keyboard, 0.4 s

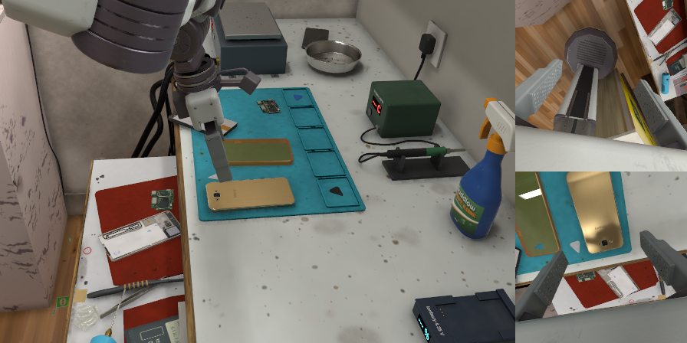R -40 509 725, 24 97 3, 17 -1 -99, 104. L -457 229 775, 0 100 0, 81 0 -59, 104. Camera 676, 3 60 80, 100 -5 0

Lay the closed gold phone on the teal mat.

esc
